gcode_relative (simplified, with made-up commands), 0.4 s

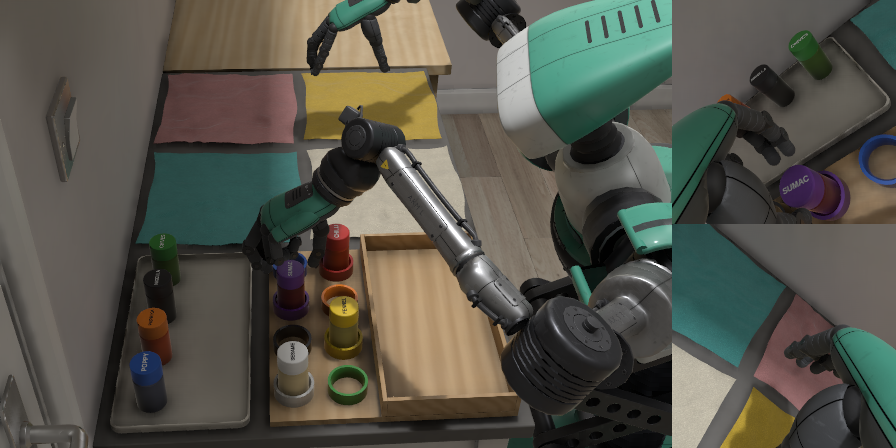R 498 -283 161, 0 0 -100, 100 0 0, 96, tips 15 -12 123, 21 106 124, 4 106 125, -13 107 122, -28 104 102. L 611 137 101, 0 0 -100, -100 0 0, 46, tips 14 -16 124, 24 -77 125, 6 -78 125, -10 -40 66, -22 -39 59. Base. Camera 617 1008 863, -6 -78 -63, -100 7 1

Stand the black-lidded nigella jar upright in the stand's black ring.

T2 G91 G1 X23.2 Y-0.1 Z21.5 A0.0 B0.1 C3.6 S46.4
